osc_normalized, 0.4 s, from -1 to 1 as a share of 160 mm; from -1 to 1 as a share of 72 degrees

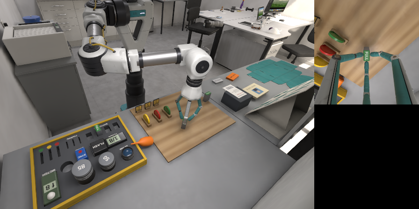R 617 -19 66, 0 1 -100, 97 22 0, 27, tips 0 -19 200, 18 10 200, -18 10 199. Base. Camera 979 -419 598, -63 41 -65, 51 86 5

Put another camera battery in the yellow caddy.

[0.001, -0.001, -0.011, 0.000, 0.000, 0.000, 0.90, 0.000, 0.008, 0.001, -0.009, 0.001, 0.000, 0.008, -0.005, 0.006, 0.000, 0.000, 0.000]
